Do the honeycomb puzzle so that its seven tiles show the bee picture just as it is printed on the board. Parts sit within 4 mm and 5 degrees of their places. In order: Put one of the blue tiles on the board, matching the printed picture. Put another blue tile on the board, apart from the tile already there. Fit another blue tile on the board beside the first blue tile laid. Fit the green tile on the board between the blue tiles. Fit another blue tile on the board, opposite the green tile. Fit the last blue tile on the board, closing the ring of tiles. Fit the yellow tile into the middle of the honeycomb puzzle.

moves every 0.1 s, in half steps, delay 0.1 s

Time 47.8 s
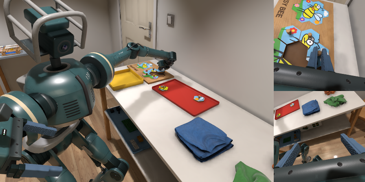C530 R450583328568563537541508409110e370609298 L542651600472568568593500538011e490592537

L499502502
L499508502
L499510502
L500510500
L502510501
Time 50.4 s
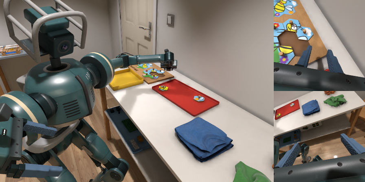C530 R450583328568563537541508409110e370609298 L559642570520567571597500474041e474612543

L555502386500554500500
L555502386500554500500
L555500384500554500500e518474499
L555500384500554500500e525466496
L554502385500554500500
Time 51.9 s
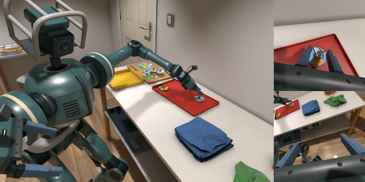C530 R450583328568563537541508409110e370609298 L594648497575567500500500400041e493588535

hold
hold
hold
L502516504500500500489
L502530504
L502534501
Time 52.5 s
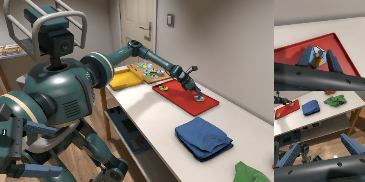C530 R450583328568563537541508409110e370609298 L594651498574567500500500400031e494588535

L501524498
L500514500
hold
hold
hold
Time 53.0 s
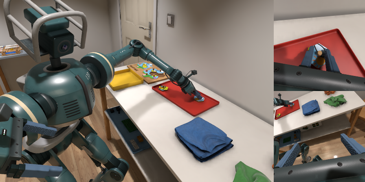C530 R450583328568563537541508409110e370609298 L595655498574567500499500400030e495587533

L500500500500500500470
hold
hold
hold
hold
hold
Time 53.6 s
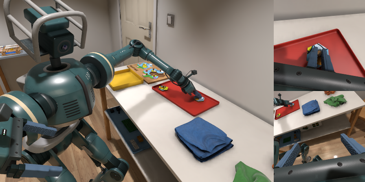C530 R450583328568563537541508409110e370609298 L595655498574567500499500400011e495587533

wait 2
L500476500500496500500
L499452504500492500500
L492440514500480500500
L483448530500466500500
L471466556500454500500
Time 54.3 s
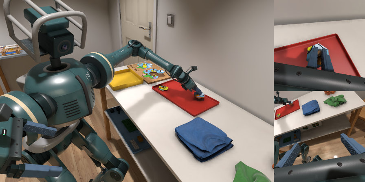C530 R450583328568563537541508409110e370609298 L593646500574567508510500401011e492588536

L457486580500446500500
L447498598500442500500
L441500606500442500500
L440500610502442501500e464556515
L439500612502442501500e466542512
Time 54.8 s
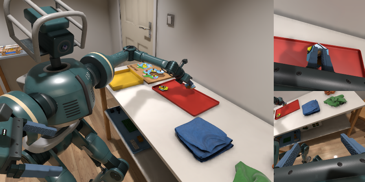C530 R450583328568563537541508409110e370609298 L582643520564567538552499415011e484600540

L439500612502442501500
L436502612500440500500
L436502612500440500500
L436500612502442501500
L437500610502442501500
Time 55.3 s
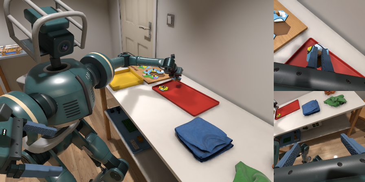C530 R450582328568563537541508409110e370609298 L562643552531568567591499459011e475612543

L438502609502442501500e491490506
L439502607502442501500e498478506
L444504598502442501500e509476502
L454516578500446500500e518470499
L466528555502454501500
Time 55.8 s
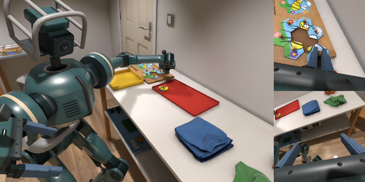C530 R450582328569563537541508409110e370609298 L547643577496567574600500505011e475609543

L483528530502468501500
L493520512500480500500
L498510503
hold
hold
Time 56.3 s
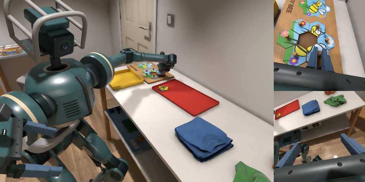C530 R450583328568563537541508409110e370609298 L542649585476567570595500532011e481603542

hold
L500504500500498500500
L498510499
L498512499
L498512499
L500510500
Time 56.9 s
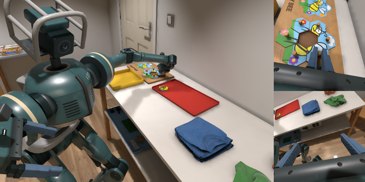C530 R450583328568563537541508409110e370609298 L542650585476567570595500532011e481603542

L500510500
L500510500
L500510500
L501510498
hold
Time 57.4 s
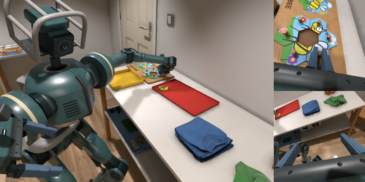C530 R450583328568563537541508409110e370609298 L542653585476567570595500532011e482602542

hold
L500502500500500500512
hold
hold
hold
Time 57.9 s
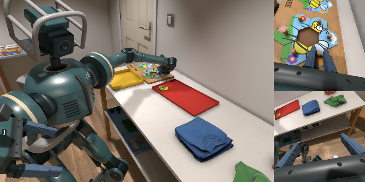C530 R450583328568563537541508409110e370609298 L542654585476567571595500532023e482602541

hold
hold
L501478498500502500518
L502458497498508499500
L502450484498518499500
L500454467498530499500
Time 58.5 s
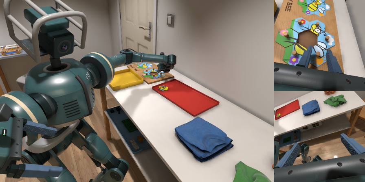C530 R450583328568563537541508409110e370609298 L542648584479568571596500528041e480604542

L498468436496540499500
L497484408496544499500
L499496384496546499500
L499502372494548501500e475514504
L497504370493548502500e483506502
